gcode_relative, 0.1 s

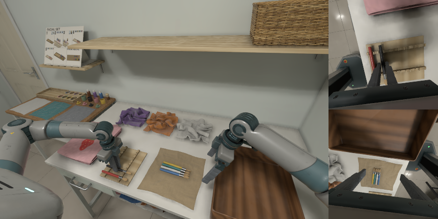R 547 -180 961, 0 34 -94, -100 2 0, 128. L 483 278 837, 0 0 -100, 100 -2 0, 17. Base. Camera 101 -190 1533, 77 33 -54, 36 -93 -7

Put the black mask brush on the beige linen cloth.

T2 G91 G1 X0.0 Y0.0 Z0.0 A0.0 B0.0 C0.0 S14.6
